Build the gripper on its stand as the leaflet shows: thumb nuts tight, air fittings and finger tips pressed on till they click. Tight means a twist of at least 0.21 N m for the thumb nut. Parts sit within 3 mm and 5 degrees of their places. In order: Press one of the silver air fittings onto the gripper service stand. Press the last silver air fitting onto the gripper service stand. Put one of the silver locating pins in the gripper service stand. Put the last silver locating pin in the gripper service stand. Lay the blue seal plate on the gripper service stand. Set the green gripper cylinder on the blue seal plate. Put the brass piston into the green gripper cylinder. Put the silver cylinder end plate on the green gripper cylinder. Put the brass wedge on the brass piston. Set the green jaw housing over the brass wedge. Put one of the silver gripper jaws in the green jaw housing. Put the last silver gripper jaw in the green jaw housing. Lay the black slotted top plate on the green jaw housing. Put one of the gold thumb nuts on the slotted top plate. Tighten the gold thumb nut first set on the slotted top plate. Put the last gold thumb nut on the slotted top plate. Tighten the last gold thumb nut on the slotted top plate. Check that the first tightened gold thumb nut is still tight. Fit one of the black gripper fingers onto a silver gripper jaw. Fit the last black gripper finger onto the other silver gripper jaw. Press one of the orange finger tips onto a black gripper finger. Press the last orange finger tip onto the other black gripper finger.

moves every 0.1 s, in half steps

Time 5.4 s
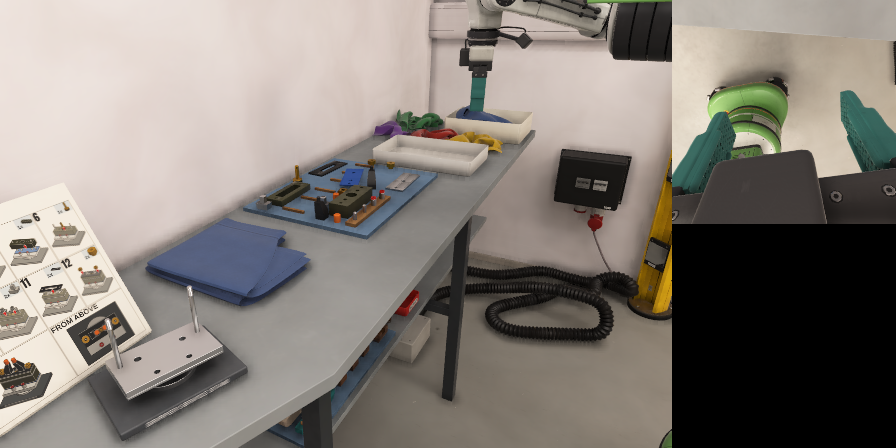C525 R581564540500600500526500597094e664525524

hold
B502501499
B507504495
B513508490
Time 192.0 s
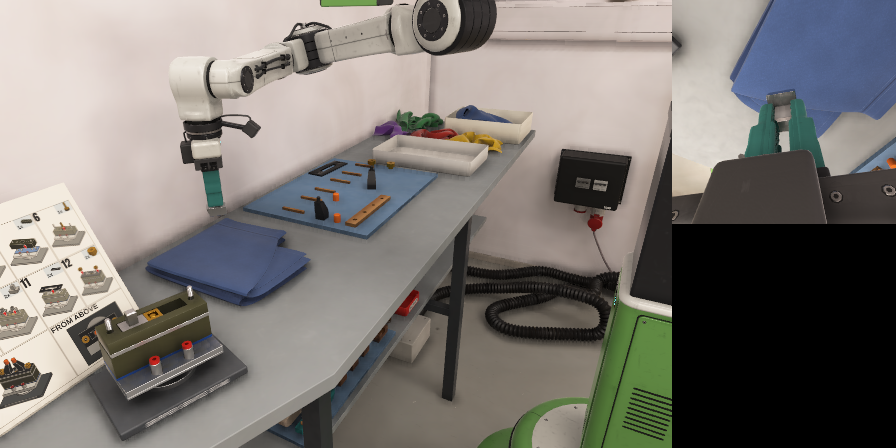C525 R441593471501600501473500596014e485531545

R493490392500478500500e439496421
R493490392500478500500e442494416
R493492390498478499500e448498411
R495494391498478499500e454498411
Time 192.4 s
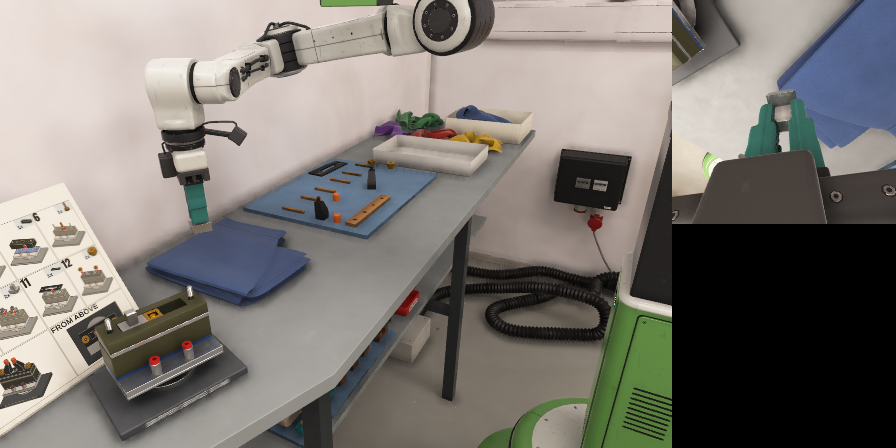C525 R440591448502600501457500590014e472529527

R495496391500476500500e459494408
R493496390499476502500e463494401
R493500390498478501500e471496403
R494508395498478499500
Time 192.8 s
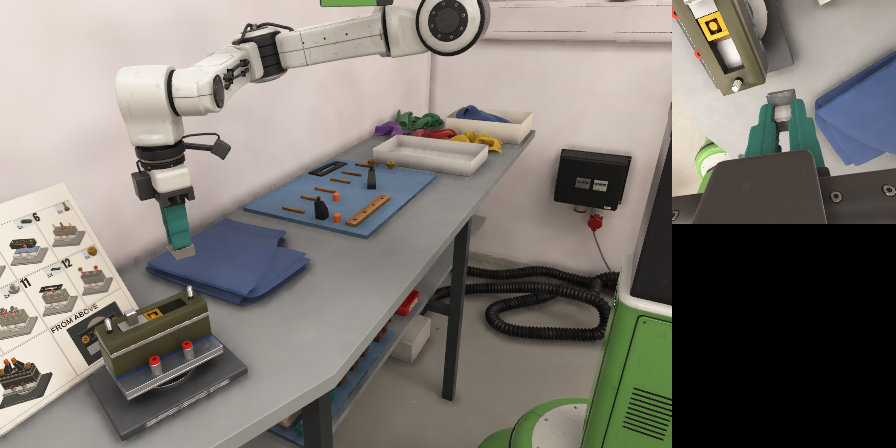C525 R438591424501600501442500582014e464529506

R495522412500482500500
R497536435500486500500
R499538466
R499530489
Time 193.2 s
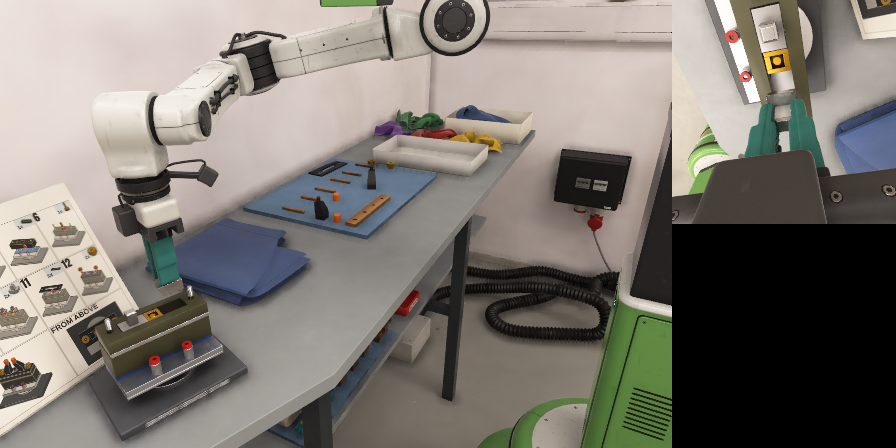C525 R437597410502600501434500575014e462532491

R500516500
hold
hold
R500502500
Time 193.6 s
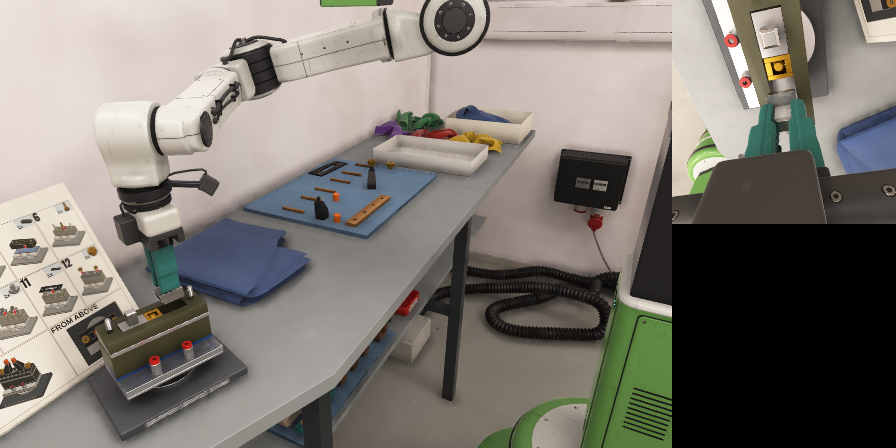C525 R437600410502600501434500575014e463533491

R500506500
R500508500
R500508500
R500508500
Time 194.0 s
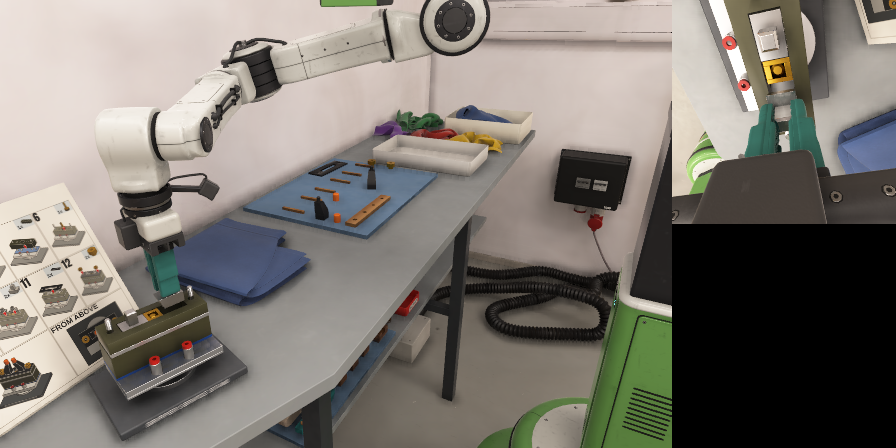C525 R437602410502600501434500575014e463534491

R500508500
R502508501
R502510499
R500510500
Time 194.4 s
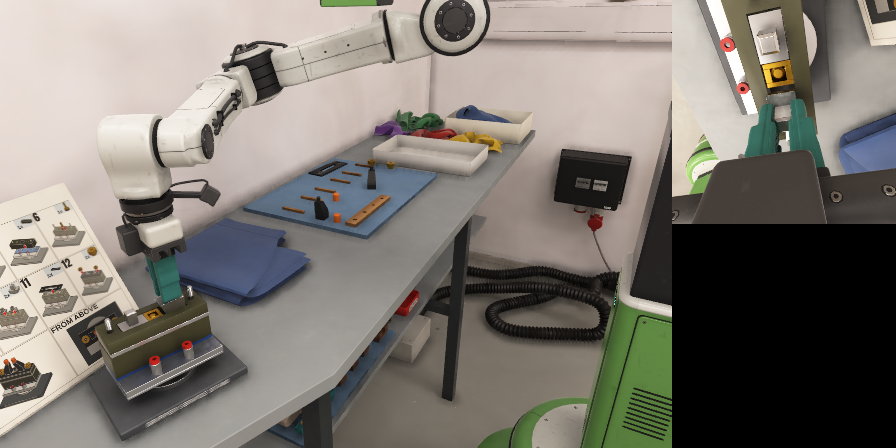C525 R437604410502600501434501575014e463536490

R500508500
hold
hold
hold
R500502500
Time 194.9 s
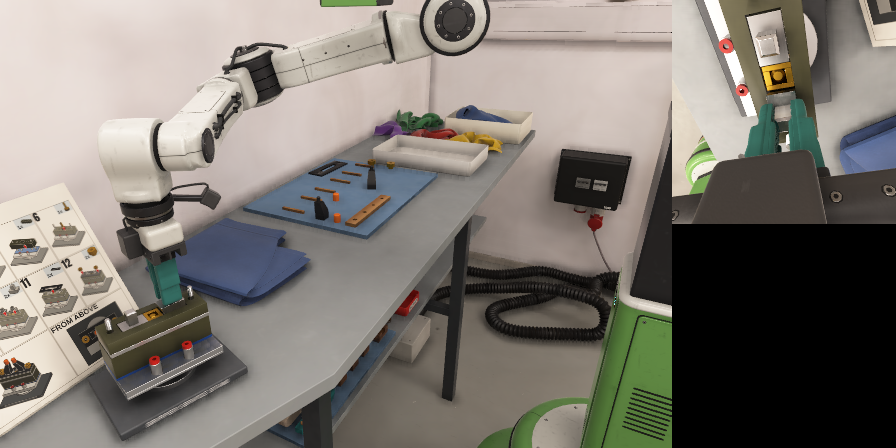C525 R437605410502600501434500575014e463537490

R502508501e499496498
R501510502
R501510502
R501510502
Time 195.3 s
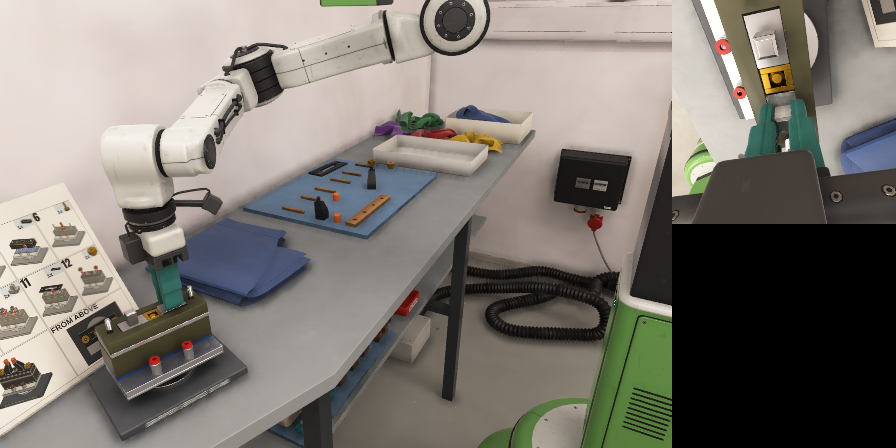C525 R438608410502600501434500575014e463537490

R502510501
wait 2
R502502501
R502500501501500498514
R502500501501500498509
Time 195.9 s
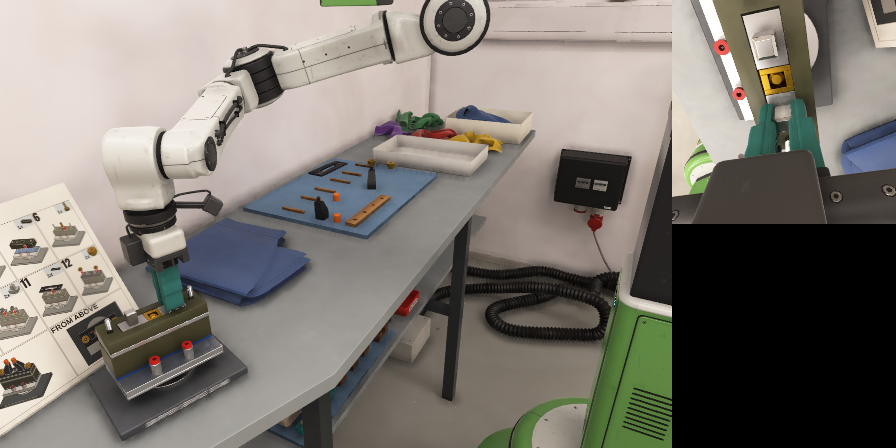C525 R438608410502600501434500575014e464537490

hold
hold
R500498500
R500488500
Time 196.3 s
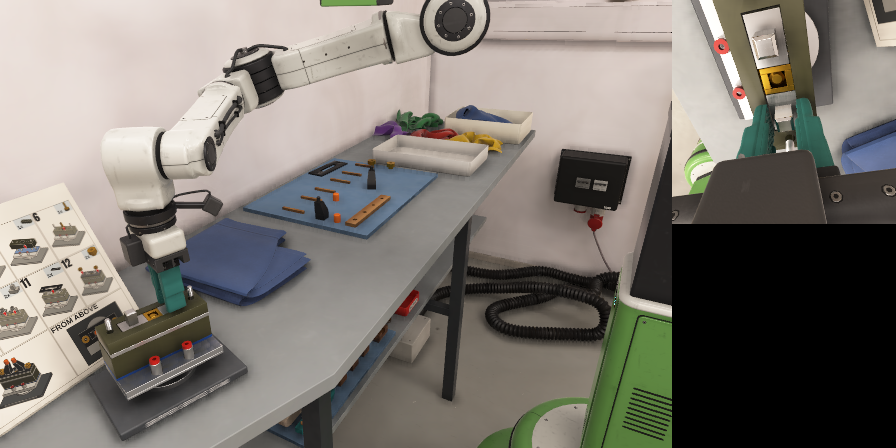C525 R438608410502600501434501575023e464537490

R500474500
R500456500
R500444500
R502452501
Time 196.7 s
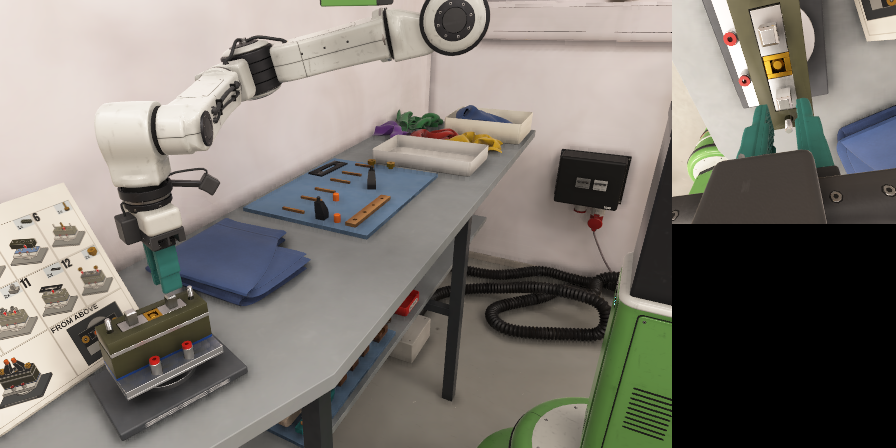C525 R438598410502600501434501575023e463533491

R502468501
R500484500
R500494500
hold
hold
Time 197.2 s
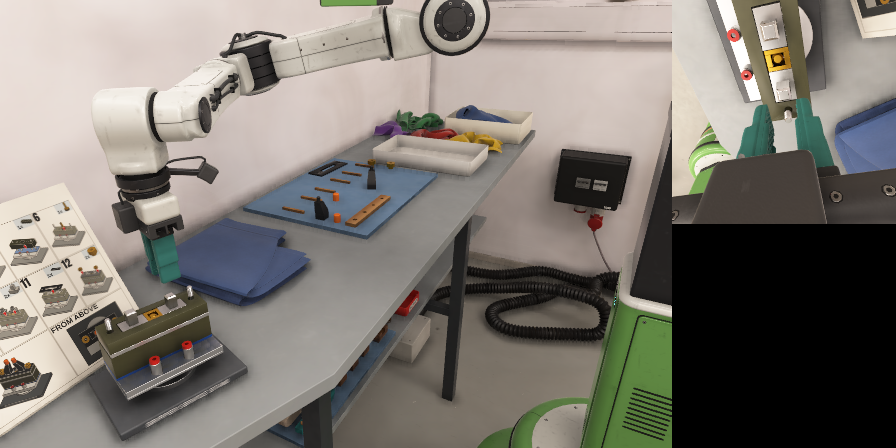C525 R438595410502600501434501575023e462531492

B502496500
B507487500
B513475500
B518464501
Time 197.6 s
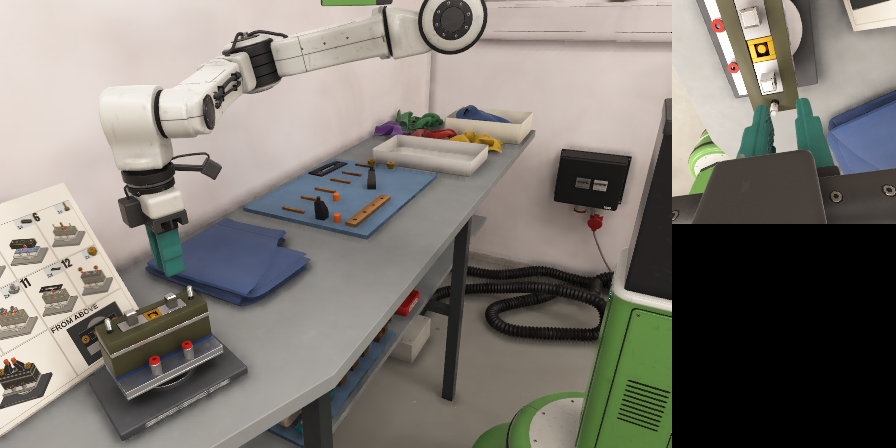C525 R438595417502600501434501575023e463531499

B521456501
B524451500
B525450501
B523453501
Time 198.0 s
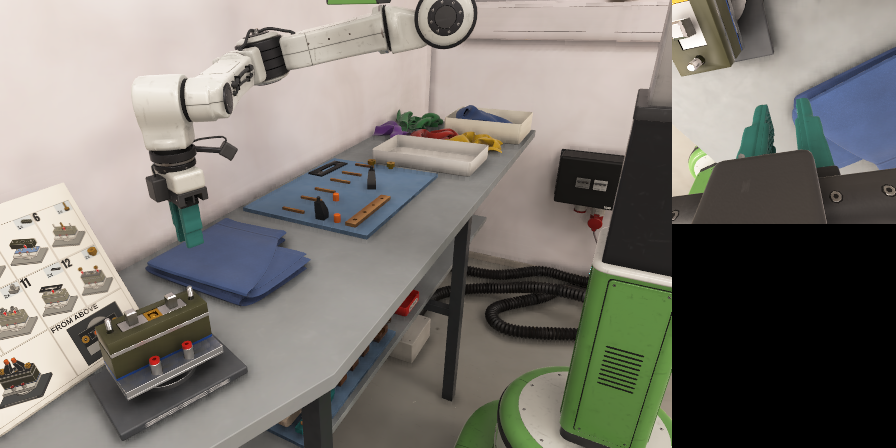C525 R439595440502600501434501575023e464531521

B519460500
B514471500
B508484500
hold
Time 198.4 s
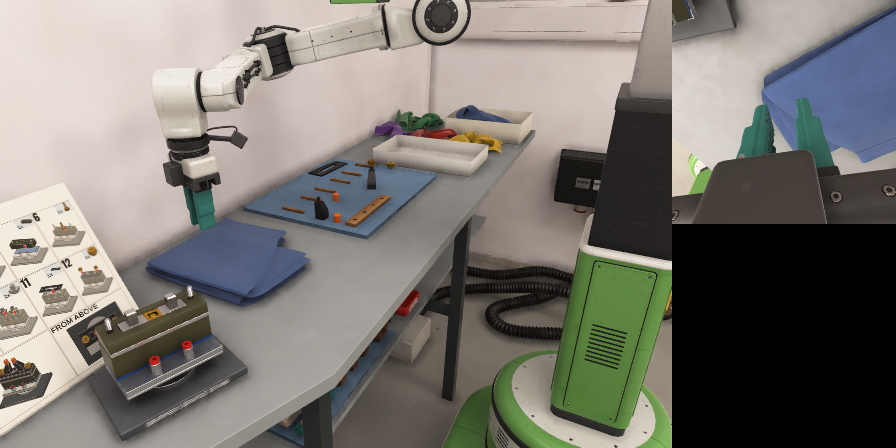C525 R441595454502600501434501575023e465532536

hold
hold
hold
hold
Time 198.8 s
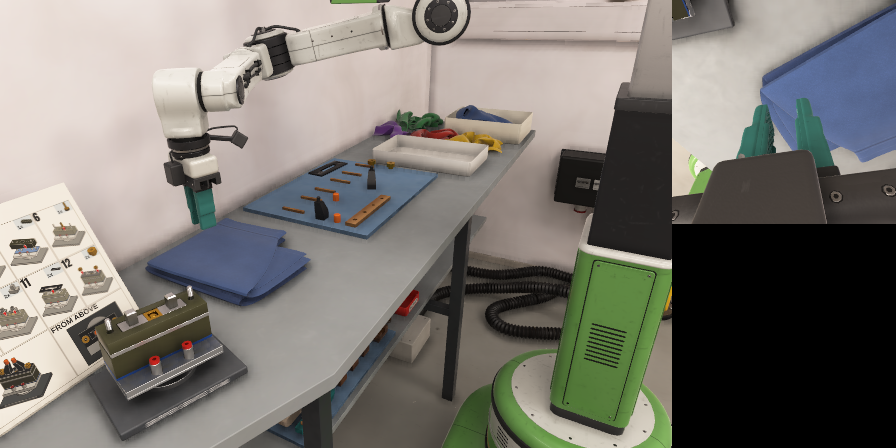C525 R441595455502600501434501575023e465532536

hold
R503500511500500500540 B500500500
R508500529500498500540
R516500556500498500540
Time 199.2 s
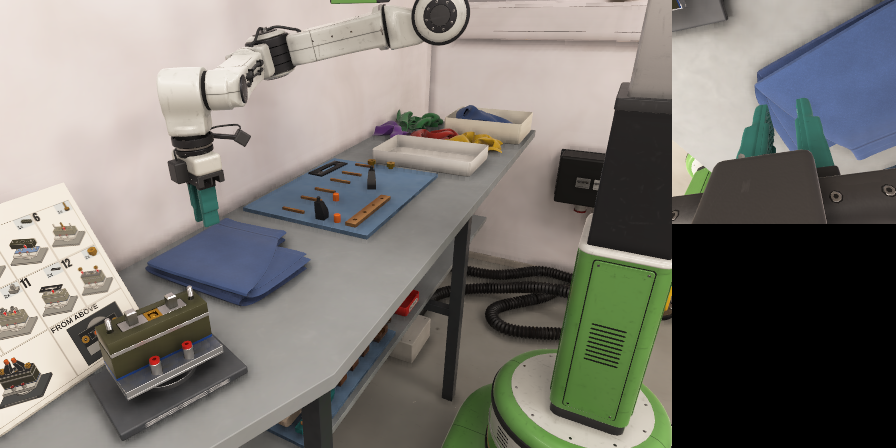C525 R442595459502600501433501575024e465532539

R522500577500498500540
R526500594500496500540e521500597
R527502603500496500533e527496603
R530502608500496500500e536498603
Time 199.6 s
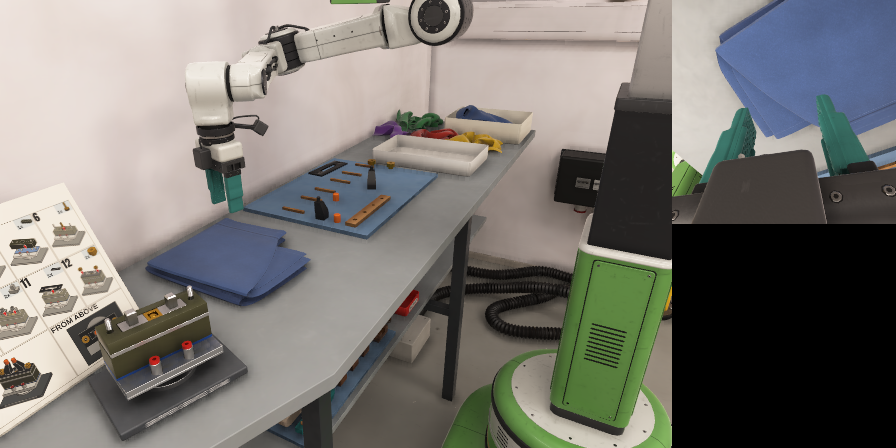C525 R447596479501600501432501573060e470532558

R530504608e544500603
R531506606501496498500
R531506606501496498500
R531508606500496500500
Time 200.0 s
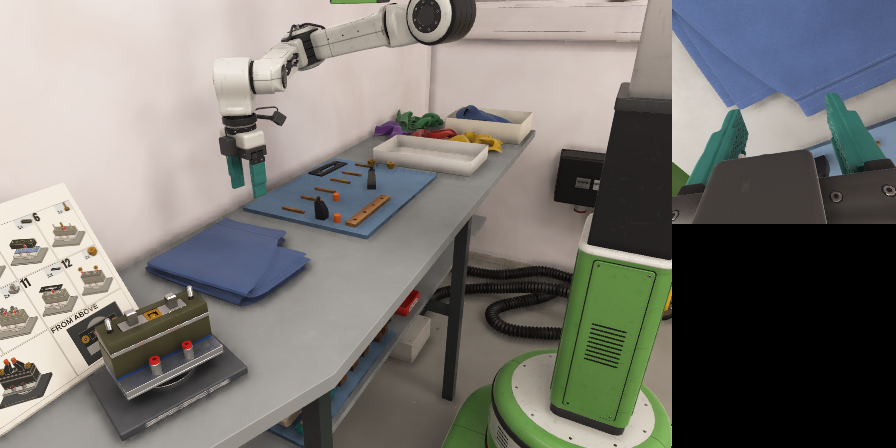C525 R454597502502600500430501571071e481533580

R530508608500496500500e569492590
R531508606500496500500e573488582
R528508607502496501500e580488580
R528510607500496500500e585490573
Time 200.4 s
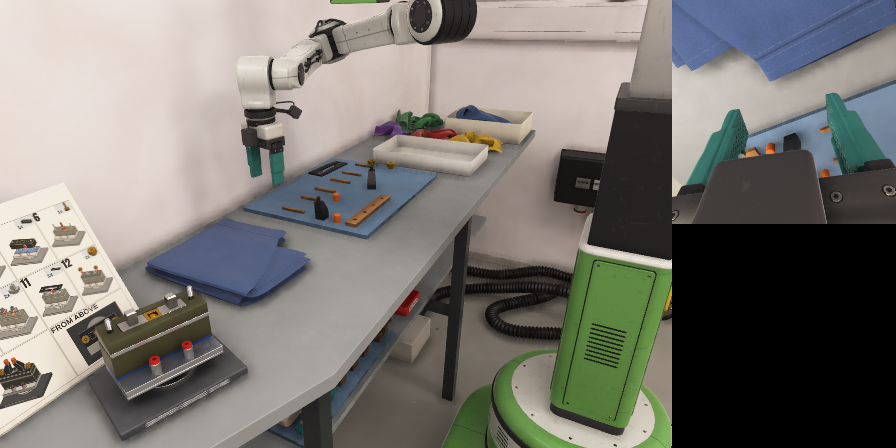C525 R460599525501600500428501569071e497531599

R531510606500496500500e591488569
R531510606500496500500e593486561
R529510606501496498500
R528510607501496498500
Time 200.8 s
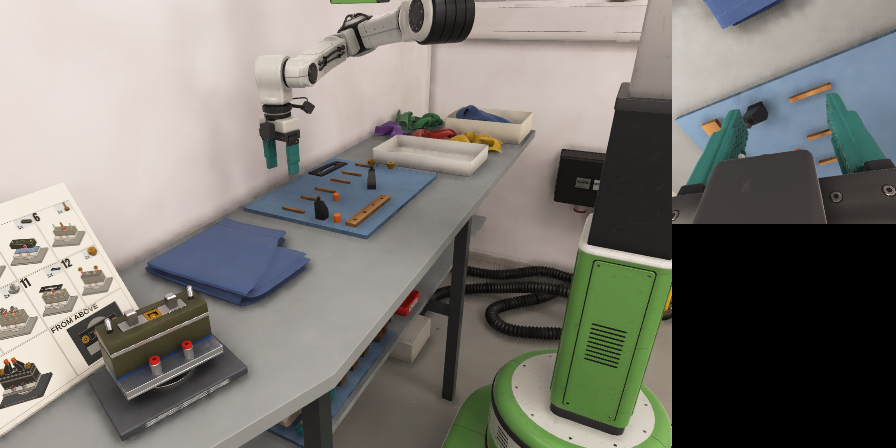C525 R467601548502600500425501567071e517529612

R531508606500496500500
R531510606502496501500e594478534
R529510606502496501500e588476526
R528510607500496500500e586478520
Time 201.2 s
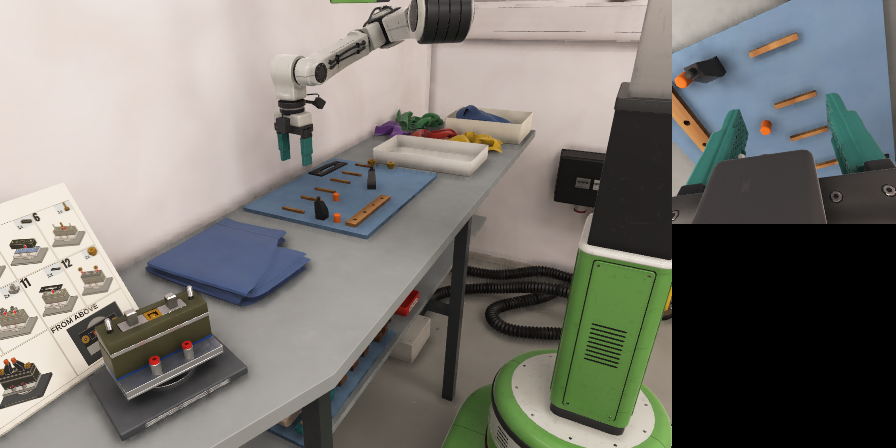C525 R473604570501600500423501564071e537525620

R530510608e583480515
R530508608500496500500e578476511
R531510606
R531508606502496501500
